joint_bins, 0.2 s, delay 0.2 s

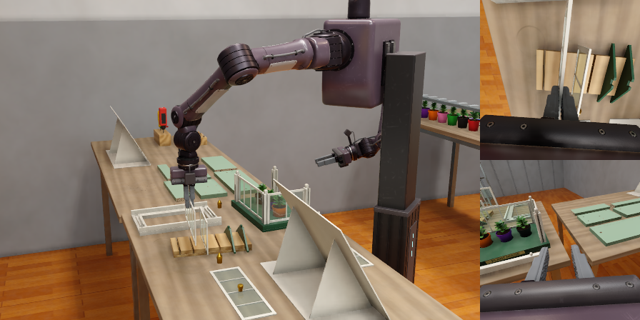R joints 6 69 -99 92 64 23 57, 294 -275 141, 78 56 -26, 59 -81 0, 34. L joints 85 67 -121 87 -54 0 64, 427 434 151, 0 0 -100, -72 -69 0, 3. Torso joints 924. Base. Camera -582 1760 732, 51 -82 -26, -85 -52 -1

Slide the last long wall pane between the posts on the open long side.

128 128 128 128 128 128 128 79 140 126 140 146 106 126 150 1 128 128 128 128
